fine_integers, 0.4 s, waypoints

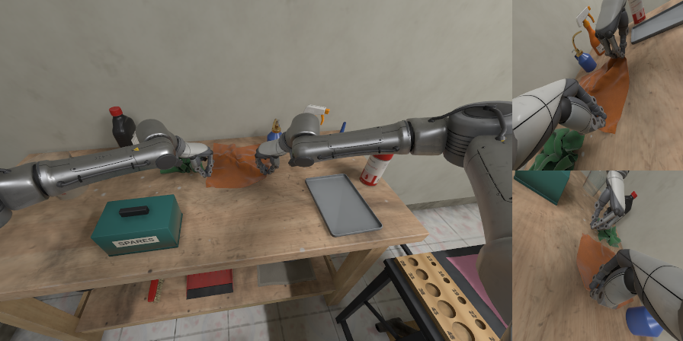R 685 -131 227, 15 -9 -98, 50 87 0, 0, tips 18 45 133, 25 58 135, 7 58 134, -11 47 60. L 702 92 228, 3 -3 -100, -61 79 -4, 0, tips 18 -46 134, 26 -56 136, 7 -55 135, -11 -44 66. Base. Head -8 42. Camera 140 -12 734, 73 -10 -67, -14 -99 0
68511,-13100,22660,7652,28713,-688,0,1776,4496,13257,2539,5780,13462,709,5789,13424,-1060,4681,6034,70227,9233,22767,-10009,29603,-620,0,1769,-4550,13424,2564,-5590,13608,706,-5481,13508,-1067,-4437,6642,0,0,0,-1383,7336

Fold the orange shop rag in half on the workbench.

68534,-13107,22640,7652,28712,-691,0,1878,5718,12780,2375,5070,13179,622,5253,13173,-1059,4688,6034,70699,8739,22018,-10008,29602,-615,4577,1350,-1717,13404,2566,-7933,13576,720,-8254,13504,-1066,-4328,7108,18,0,-2,-1377,7334
